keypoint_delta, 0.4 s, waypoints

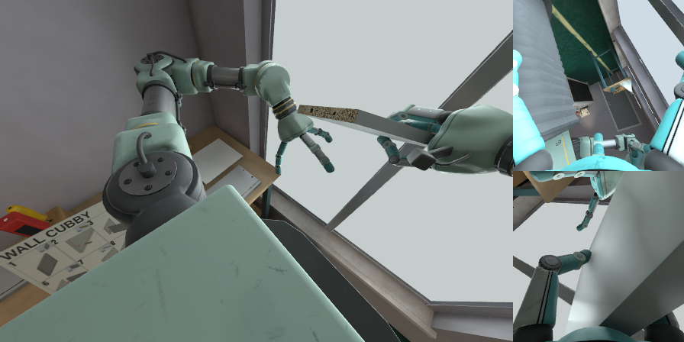R 259 217 261, -26 49 83, 33 -76 56, 7, tips 0 -19 146, 6 6 142, -3 7 142. L 155 369 305, 52 71 -48, 68 0 73, 142, tips 0 104 131, 90 -52 133, -90 -52 132. Base. Head 51 53. Camera 1490, 0 80 60, 100 0 0

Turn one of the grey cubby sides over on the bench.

R500499500487528479512473519t500542466i467475454m531475453 L499503498502497500494509508t500500500i501500499m500500500 B500500500
